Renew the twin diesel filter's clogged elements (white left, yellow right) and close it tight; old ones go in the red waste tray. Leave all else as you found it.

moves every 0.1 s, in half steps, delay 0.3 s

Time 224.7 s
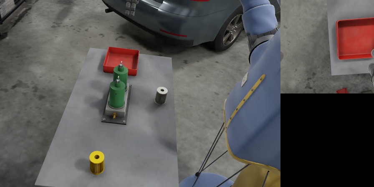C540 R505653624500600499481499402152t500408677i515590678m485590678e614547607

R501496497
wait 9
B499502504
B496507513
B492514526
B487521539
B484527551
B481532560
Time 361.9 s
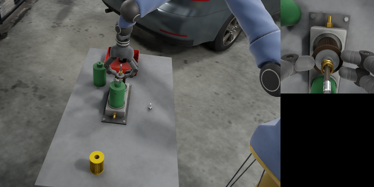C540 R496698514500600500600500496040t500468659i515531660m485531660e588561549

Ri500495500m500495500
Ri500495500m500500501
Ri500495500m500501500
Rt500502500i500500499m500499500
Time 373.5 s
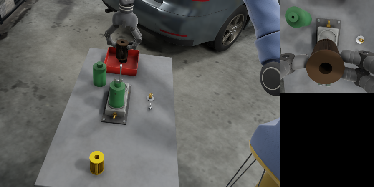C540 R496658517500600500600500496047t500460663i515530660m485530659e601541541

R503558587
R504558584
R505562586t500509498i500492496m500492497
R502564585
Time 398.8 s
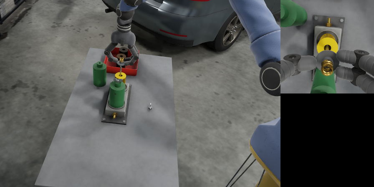C540 R496679514500600500600500496030t500472659i515523660m485525660e594560552

R502504499
R502504499
R504504498
hold
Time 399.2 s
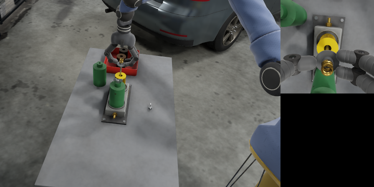C540 R496680514500600500600500496030t500472659i515523660m485525660e594561552

R504498498
hold
hold
R502516499
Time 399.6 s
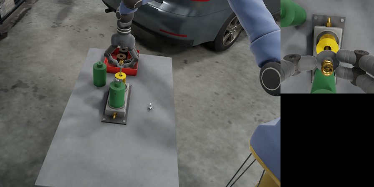C540 R496682514500600500600500496030t500472659i515523660m485525660e593561553

R502538499
R502552499
R504552498
R504544498
R504532498
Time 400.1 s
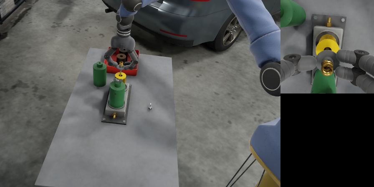C540 R496686514500600500600500496030t500472659i515523660m485525660e592564553

R504516498
hold
hold
hold
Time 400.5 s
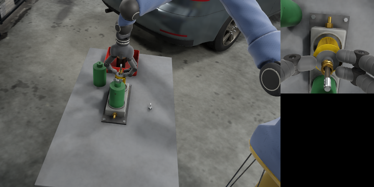C540 R495697514500600500600500496030t500472659i515523660m485525660e589570555

Rt500503499i500498499m500497499
R502494499t500499500i500499500m500499500
Rt500498500i500502500m500502500
R504492498t500497500i500503500m500503500
R504486498t500495500i500507500m500506500
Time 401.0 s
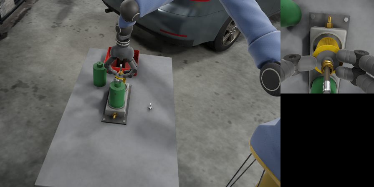C540 R496698514500600500600500496030t500471659i515523660m485525660e589570555

R504476498t500497500i500507500m500505500
R502460499
R502450499
R502464499
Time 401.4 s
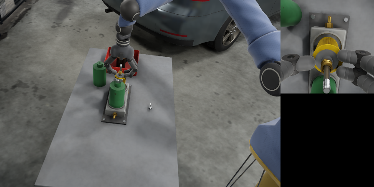C540 R496696514500600500600500496036t500469659i515526660m485527660e589569555

R504486498t500501500
hold
hold
R502470499t500497500i500503500m500504500
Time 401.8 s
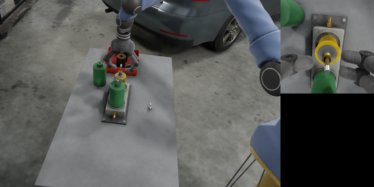C540 R496688514500600500600500496042t500467659i515531660m485531661e591565554

R504440498t500493506i500511512m500512512
R502414499t500485516i500515516m500515516
R497406504t500482516i500513513m500513513
R480420514i500507506m500507506
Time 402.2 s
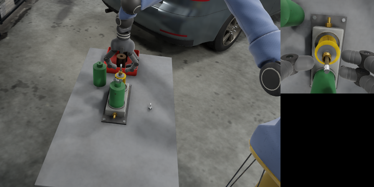C540 R496687514500600500600500496042t500467659i515532660m485531661e592564554

R463450528t500492504i500506503m500507503
R443490544t500496501i500505502m500505502
R432520554t500500499
R432544554t500500499
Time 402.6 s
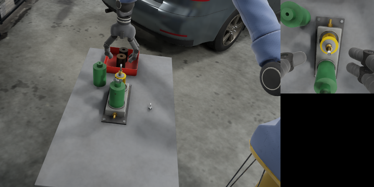C540 R494669515500600500600500496076t500449676i515548676m485548676e595555549

R437554549
R443562544
R452566540
R467562529
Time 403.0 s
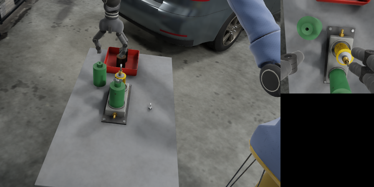C540 R479672526501600499600499496084t500446676i515552678m485553678e585556544

R480550518
R493526508
hold
hold
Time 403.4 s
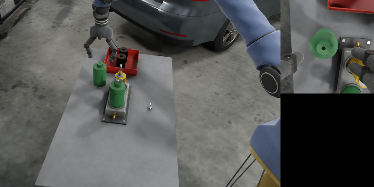C540 R468686534501600499600499496084t500446676i515553678m485553678e574564542

hold
hold
hold
R503498497
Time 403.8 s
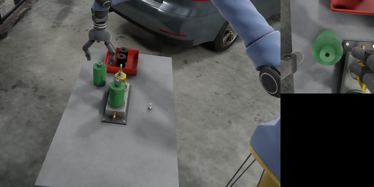C540 R467690535500600500600500496084t500446676i515553678m485553678e573566542

hold
R504496498
hold
hold
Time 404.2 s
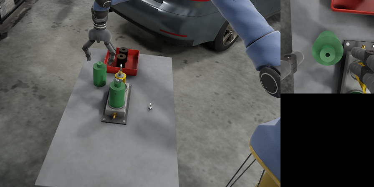C540 R467690535500600500600500496084t500446676i515553678m485553678e572566542

R504528498
R504558500
R504568500
R502556499
R504532498
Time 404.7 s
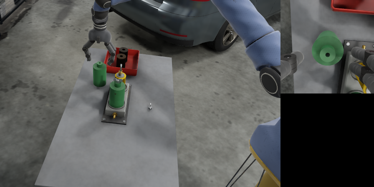C540 R467692535500600500600500496084t500446676i515553678m485553678e572568543

hold
hold
hold
hold
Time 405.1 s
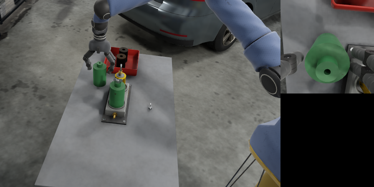C540 R467705535501600500600499496084t500446676i515553678m485553678e569574544

hold
Rt500509497i500491497m500491497
Rt500512491i500488491m500488491
Rt500513489i500488489m500488489
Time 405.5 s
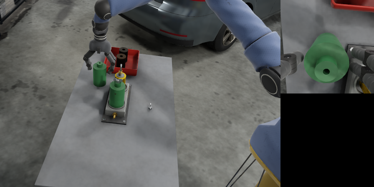C540 R467705535500600500600500496084t500446676i515553678m485553678e569574545

Rt500505495i500494492m500494492
Rt500504501i500498502m500499502
Rt500509502i500495504m500496504
Rt500515500i500491503m500492503
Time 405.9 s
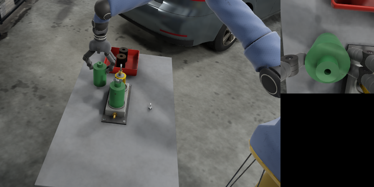C540 R467705535500600500600500496065t500455669i515543671m485542671e569574545

Rt500515498i500488500m500489500
R502484499t500514496i500488497m500488497
R504460498
R505430497
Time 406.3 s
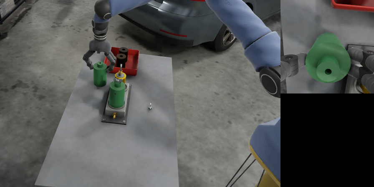C540 R467705535500600500600500496064t500456671i515543672m485543672e569574545

R507404497
R508392494
R511394490
R515396489
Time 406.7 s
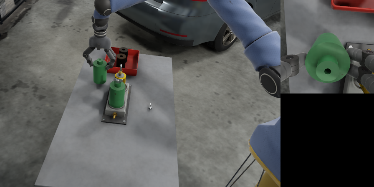C540 R467698535500600500600500496063t500456671i515542672m485542672e572570544

R520400486
R528402480
R537404474
R546414466
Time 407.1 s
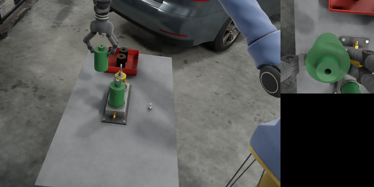C540 R469675534499600500600501496063t500456670i515542672m485542672e578558541

R559430455e543450482
R570452446e550456490
R579474441e551478509
R572498447e540500523
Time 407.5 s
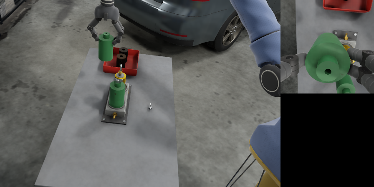C540 R476656528499600500600501496063t500456670i515542672m485542672e587548539

R554512459497498499500e524510522
R534512473
R516504486499500498500
hold
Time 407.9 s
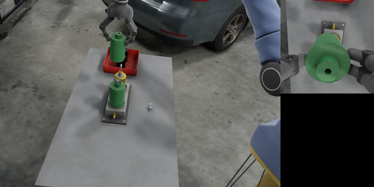C540 R492651517499600501600501496063t500456670i515542672m485542672e599541540

hold
hold
hold
hold
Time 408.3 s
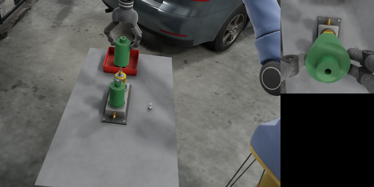C540 R496653514499600500600501497063t500456670i515542672m485542672e602542542

R504494500
hold
hold
hold
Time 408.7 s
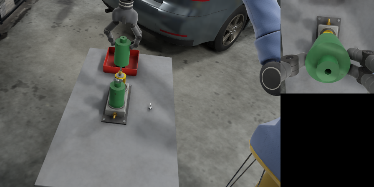C540 R496653514500600500600500497063t500456670i515542672m485542672e602542542

R503524496
R500552496501500497500
R499572498
R501580497
R505582497
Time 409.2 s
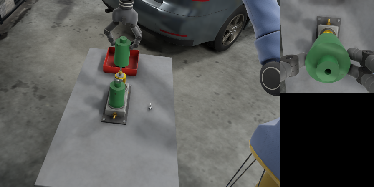C540 R496655514500600500600500497063t500456670i515542672m485542672e601543543

R505580497
R504580498
R504576498
R504560498
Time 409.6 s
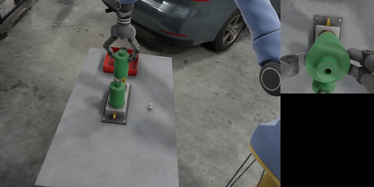C540 R496673514502600500600498497063t500456670i515542672m485542672e595552547

R504538498
R504514498
hold
hold
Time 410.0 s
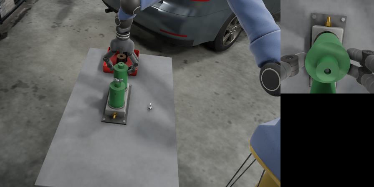C540 R496690514502600500600498497063t500456670i515542672m485541672e590561550

R504496498t500511497i500492498m500493498
Rt500504499i500497499m500498499
Rt500499501i500501501m500501501
Rt500498504i500502504m500502504
Rt500498506i500499504m500502506
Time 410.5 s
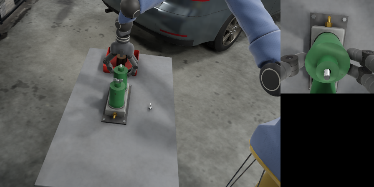C540 R496692514501600500600499497063t500456670i515542672m485541672e589562551

Rt500497505i500504505m500504505
Rt500494503i500506503m500506503
Rt500496501
hold
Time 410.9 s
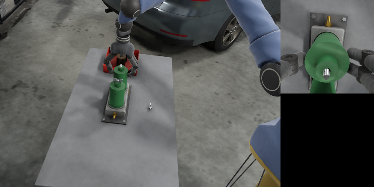C540 R496692514501600500600499497069t500452675i515543675m485545676e589562551

Ri500502500
R502490499m500501500
R502466499499500503500
R504436498
R504406498
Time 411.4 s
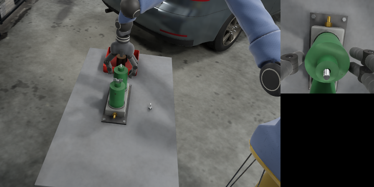C540 R496692514501600500600499497079t500448677i515549678m485550678e589562551

R505392497
R515398491
R532416483
R558452469
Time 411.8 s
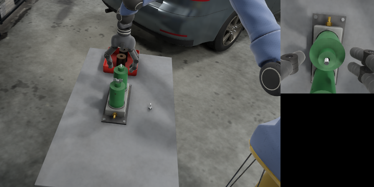C540 R496680514500600500600500497080t500448677i515550678m485550678e594556550

R579486457
R588520452
R587544451
R580564454
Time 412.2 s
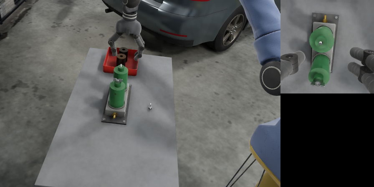C540 R503663510499600500600501497080t500448677i515550678m485550678e604548548

R572576460
R564584466
R556590468e486548526
R547596474e478552524
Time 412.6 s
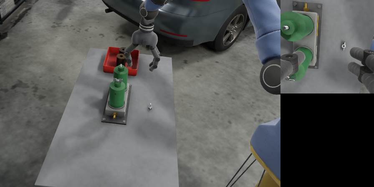C540 R521672500499600500600501497080t500448677i515550678m485550678e611552554

R538600478e469558523
R527602483
R523602487
R515586493
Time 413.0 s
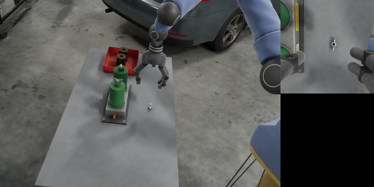C540 R533693494500600500600500497080t500448677i515550678m485550678e608562559

R509562496
R505532497
hold
hold
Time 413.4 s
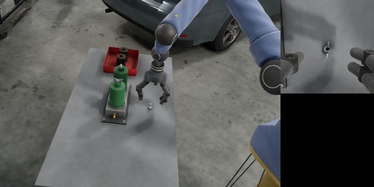C540 R537714492500600500600500497080t500448677i515550678m485550678e599576563

hold
R502498499
hold
R501498497
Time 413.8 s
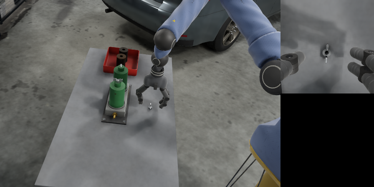C540 R537719491500600500600500497080t500448677i515550678m485550678e597579564

R499498498
hold
hold
hold
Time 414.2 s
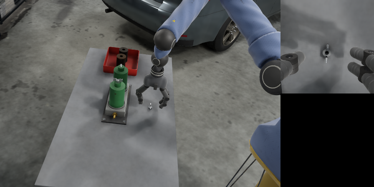C540 R537719491500600500600500497080t500448677i515550678m485550678e597580564

R504502498t500508494i500492493m500492493
R502508499500502500500t500512488i500488487m500488487
R502510499t500512486i500487484m500487484
R503510501t500512487i500488488m500488488
R503510501t500509492i500489494m500489494
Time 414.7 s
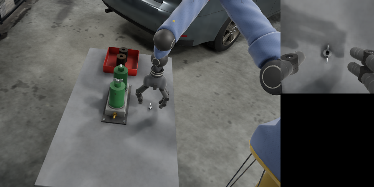C540 R537720491500600500600500497076t500450676i515548677m485548677e597580564

R502510499i500491498m500491498
R502510499t500503499
R502510499t500503500
R502510499t500495504
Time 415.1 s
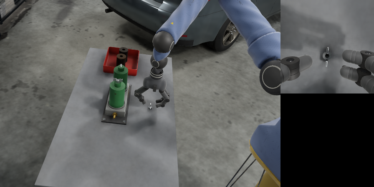C540 R537722492500600500600500496043t500466660i515532660m485531661e596582565

R502510499t500501499i500497499m500497499
R502510499t500504499i500499500m500499500
R502510499t500505498i500499500m500499500
R502510499t500504500i500501500m500501500
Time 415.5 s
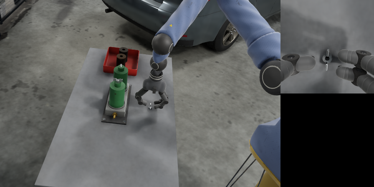C540 R537725492500600500600500496034t500469659i515526660m485526660e595585565

R502510499
R503510497t500501500i500501500
R503508497
hold
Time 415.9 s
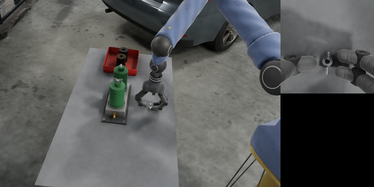C540 R537728492500600500600500496030t500472658i515525660m485525660e594587565

R502498499
hold
hold
Rt500505500i500496500m500496500
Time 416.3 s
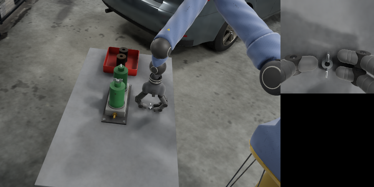C540 R537730492500600500600500496030t500473658i515525660m485525660e593589566

hold
Ri500496500m500496500
Rt500503500i500496500m500496500
Ri500496500m500496500
Rt500502500i500496500m500496500
Rt500503500i500496500m500496500
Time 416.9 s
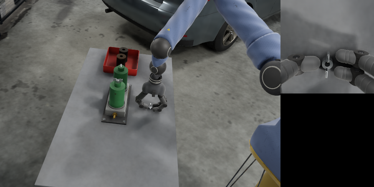C540 R537730492500600500600500496022t500478658i515522660m485522659e593589566

Rt500503500i500496500m500496500
Rt500504500i500496500m500496500
Rt500504500i500496500m500496500
Rt500501500i500496500m500496500
